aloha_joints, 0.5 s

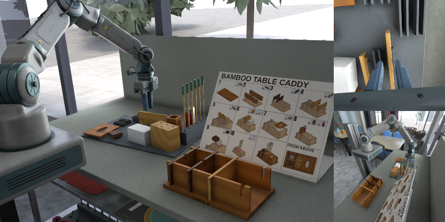R joints -32 58 -38 85 42 51 63, 641 93 905, 0 0 -100, 99 14 0, 21. Torso joints 599. Base. Camera -325 -913 1345, 69 65 -32, 66 -75 -7
[-0.566, 1.012, -0.655, 1.488, 0.727, 0.896, 1.098, 0.19, 0.599, 0.000, 0.000, 0.000]

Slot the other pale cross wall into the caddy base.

[-0.542, 1.069, -0.620, 1.472, 0.752, 0.847, 1.084, 0.19, 0.599, 0.000, 0.000, 0.000]
